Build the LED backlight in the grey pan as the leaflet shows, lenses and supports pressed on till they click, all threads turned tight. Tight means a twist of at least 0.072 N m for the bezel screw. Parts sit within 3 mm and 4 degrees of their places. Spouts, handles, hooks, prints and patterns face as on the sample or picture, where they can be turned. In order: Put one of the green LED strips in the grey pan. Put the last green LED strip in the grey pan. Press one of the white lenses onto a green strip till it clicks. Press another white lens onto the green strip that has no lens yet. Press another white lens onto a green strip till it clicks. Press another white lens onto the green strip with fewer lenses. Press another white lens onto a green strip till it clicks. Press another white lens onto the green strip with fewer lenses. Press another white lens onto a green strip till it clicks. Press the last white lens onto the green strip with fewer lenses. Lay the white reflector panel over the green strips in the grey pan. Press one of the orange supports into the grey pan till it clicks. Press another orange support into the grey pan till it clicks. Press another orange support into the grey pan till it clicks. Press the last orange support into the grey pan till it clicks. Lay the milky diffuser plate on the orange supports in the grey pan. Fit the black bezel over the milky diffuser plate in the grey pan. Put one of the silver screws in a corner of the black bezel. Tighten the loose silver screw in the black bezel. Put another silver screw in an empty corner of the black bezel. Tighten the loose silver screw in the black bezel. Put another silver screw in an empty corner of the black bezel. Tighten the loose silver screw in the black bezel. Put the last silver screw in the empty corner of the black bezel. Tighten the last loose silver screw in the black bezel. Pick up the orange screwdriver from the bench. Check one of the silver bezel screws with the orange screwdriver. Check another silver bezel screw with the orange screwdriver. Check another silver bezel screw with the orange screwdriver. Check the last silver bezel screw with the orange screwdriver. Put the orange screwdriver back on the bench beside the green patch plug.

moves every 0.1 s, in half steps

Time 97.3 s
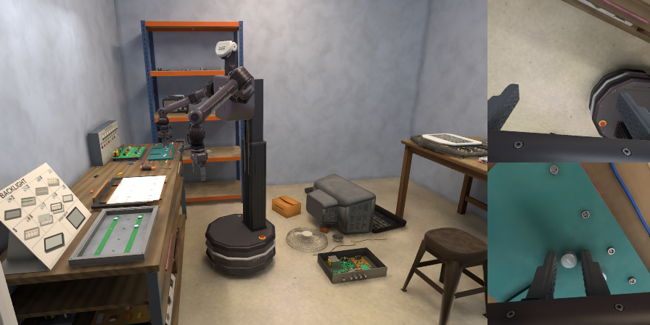C517 R340661876500600500593500463027e407560870 L443634620500600500456500590110e498517640

hold
R503498500
hold
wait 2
R503496500
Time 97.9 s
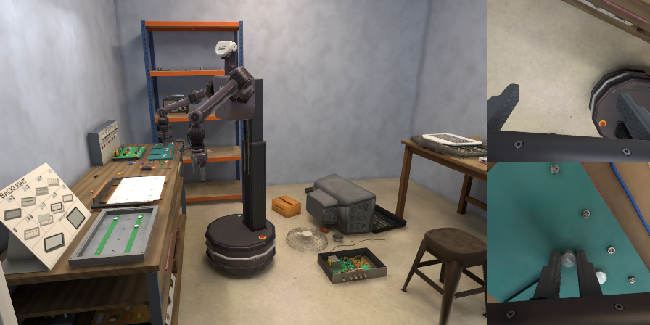C517 R340661875500600500593500463017e407560870 L443634620500600500456500590110e498517640

R503484500
R506468499
R521458491
R541456480
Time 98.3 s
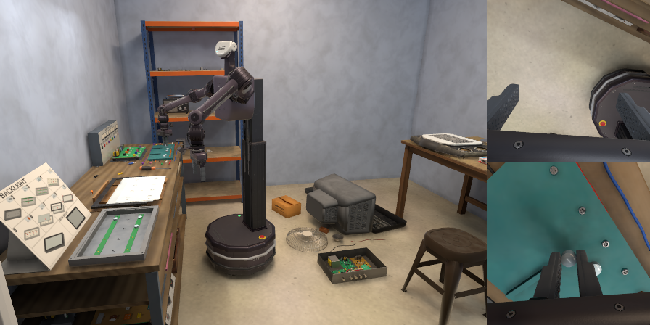C517 R342655875500600500593500463017e410556873 L443634620500600500456500590110e498517640

R557468472
R564484465500500500500
R555494471
R537496479
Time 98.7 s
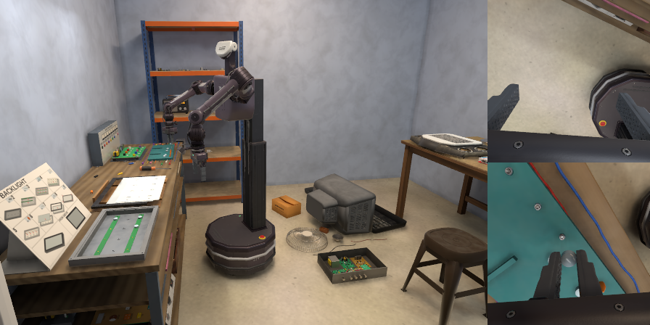C517 R354651868500600500593501463017e415541879 L443634620500600500456500590110e498517640

R520498490
hold
hold
hold
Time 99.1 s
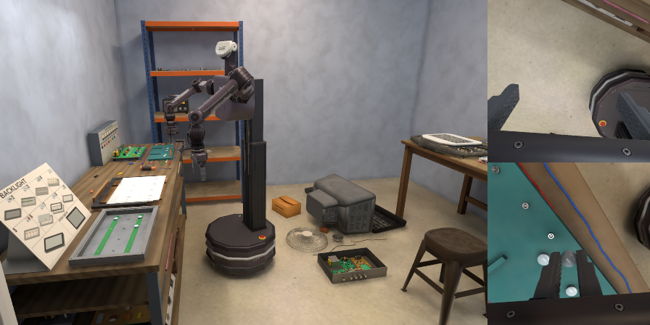C517 R356651867500600500593500463017e416538879 L443634620500600500456500590110e498517640

hold
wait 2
R500498500
hold
hold
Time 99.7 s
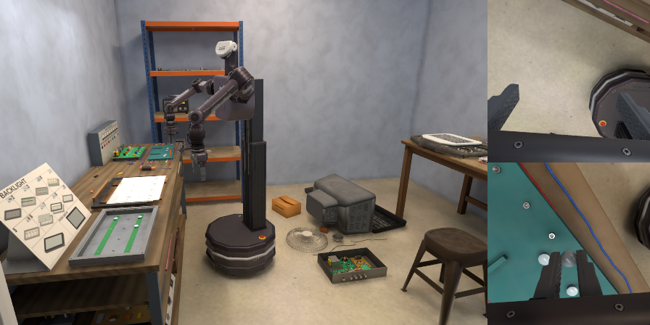C517 R355651867500600500593500463017e416539879 L443634620500600500456500590110e498517640

hold
B501501502
B504502507
B508504514
B512506522
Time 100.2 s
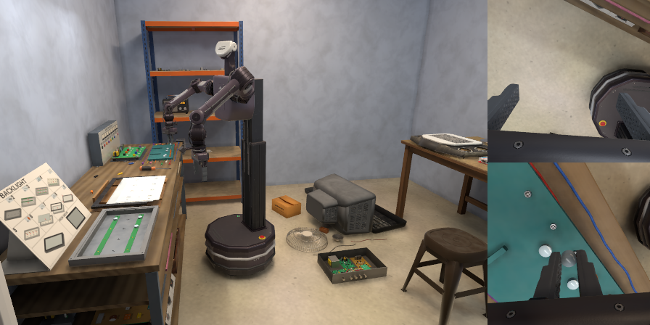C517 R352651863500600500594500465017e412539876 L445634618500600500455500589110e499517639

B516509530
B520511537
B524514543
R503498500 B527516549
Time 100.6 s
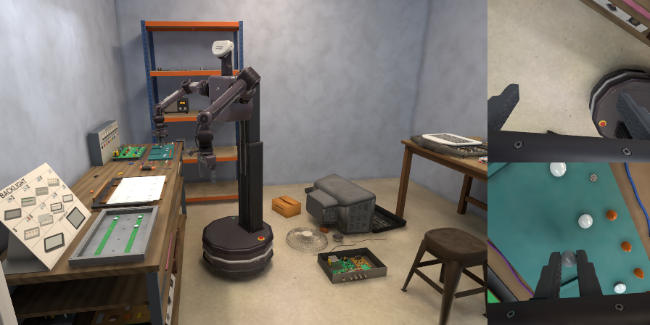C517 R338651839500600500597500475017e396539859 L456634605500600500445500584110e508517632

B529517555
B532519561
B535521566
B537523570
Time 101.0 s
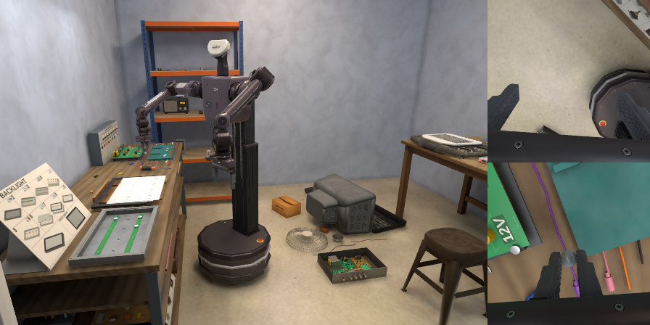C517 R319651795500600500600500493017e373539825 L479634588500600500431500572110e525517624

B539524574
B540525576
B541525579
B542526581
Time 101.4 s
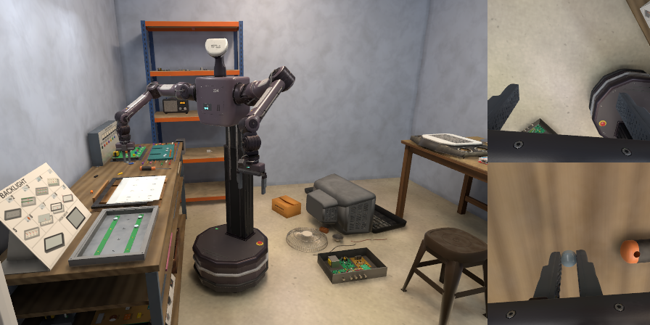C517 R307651736500600500599500517017e353539778 L511634571500600500416500554110e548517617

B543527582
B543527582
B543527581
B542526580
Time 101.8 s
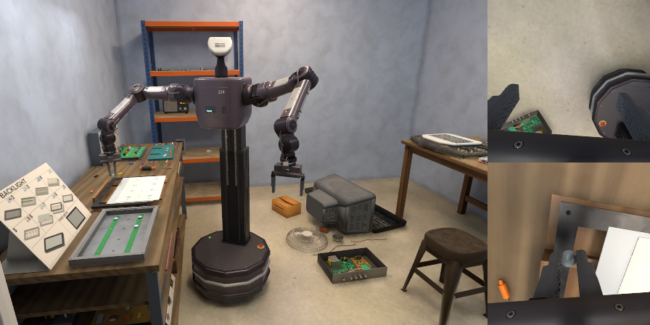C517 R311651671500600500591500541017e344539723 L550634563500600500405500531110e573517617

B541526579
B540525577
B539523573
B537522569
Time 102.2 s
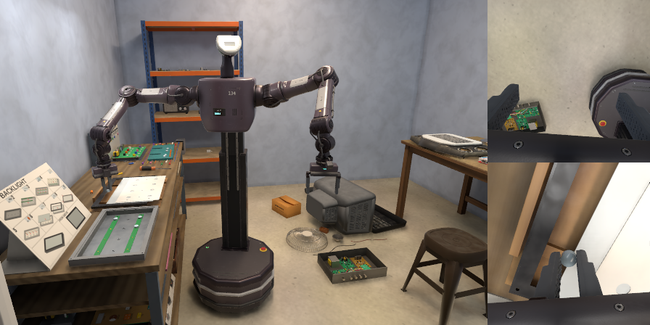C517 R329651613500600500579500561017e349539672 L586634564500600500400500508110e597517622

B534521565
B531519560
B529517554
B526515549
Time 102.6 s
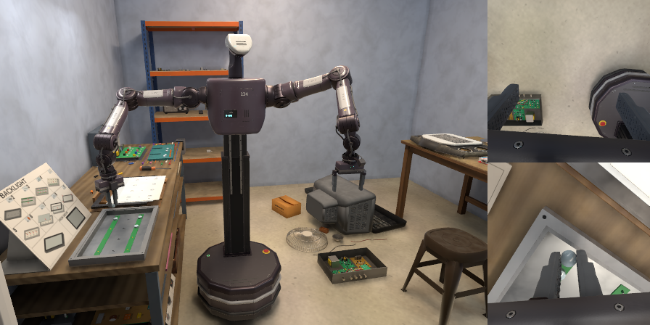C517 R353651571500600500566500575017e361538632 L615634571500600500401500489110e614517631

B522513542
B519510536
B516508528
B512506521
